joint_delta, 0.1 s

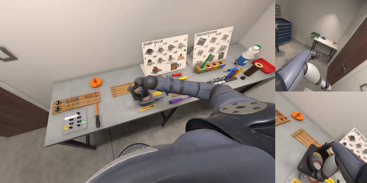R joints 30 47 -58 117 18 -73 63, 479 -189 1019, -1 0 -100, 100 -2 -1, 82, tips 15 0 124, 24 97 125, 7 98 125, -10 43 56, -22 42 50. L joints -2 139 23 138 -97 103 14, 400 402 1463, 74 40 -54, 48 -88 0, 96, tips 15 12 123, 21 -106 124, 4 -106 125, -13 -107 122, -28 -104 102. Torso joints 917. Base. Head -22 57. Camera 115 -27 1615, 50 -20 -84, -38 -92 0

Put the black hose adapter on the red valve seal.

R501499500501499497500485t501534497i498480501m501484499r500500500l501499500 L505495495503497500497500 B500500468 E501499
